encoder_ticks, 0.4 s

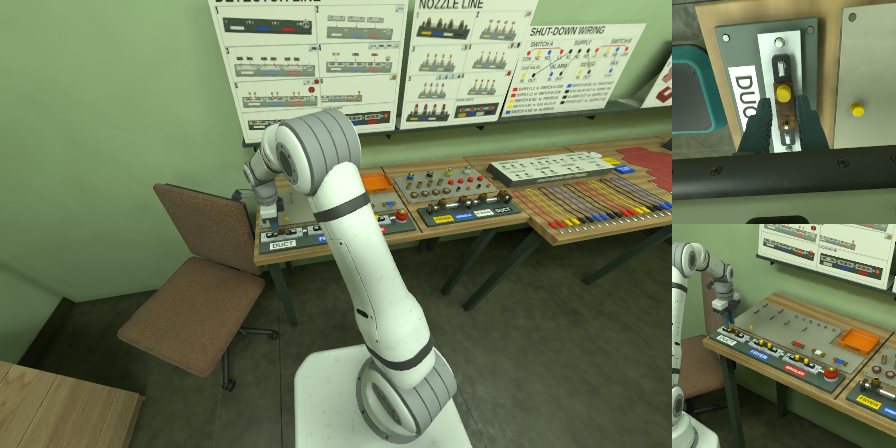R joints -28 35 93 0 52 115, 570 267 54, 0 0 -100, 100 5 0, 22. Torso joints 410. Camera 3 138 627, 69 -11 -72, -15 -99 0
1733,2441,3104,2048,2644,3355,22,410

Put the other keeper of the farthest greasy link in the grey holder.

1733,2454,3109,2048,2626,3355,22,410
